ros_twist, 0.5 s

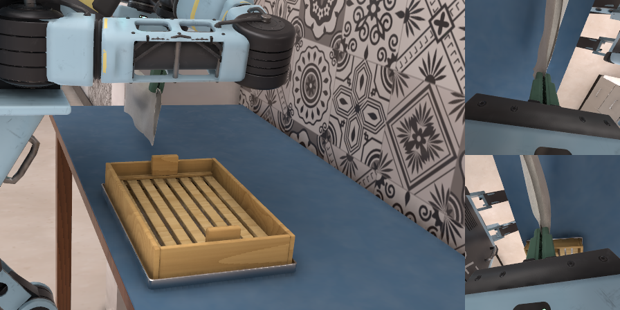R 329 21 173, -18 6 -98, 98 5 -17, 2. L 323 228 176, -18 -9 -98, -98 -4 18, 3. Base. Camera 4 -1158 453, 37 87 -32, 93 -36 9

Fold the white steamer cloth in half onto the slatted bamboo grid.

right_twist: {linear: {x: -0.038, y: -0.216, z: 0.052}, angular: {x: 0.03, y: 0.07, z: -0.03}}
right_gripper: {position: 0.004}
left_twist: {linear: {x: -0.036, y: -0.218, z: 0.051}, angular: {x: -0.07, y: 0.07, z: 0.00}}
left_gripper: {position: 0.005}
cmd_vel: {linear: {x: 0.000, y: 0.000}, angular: {z: 0.000}}
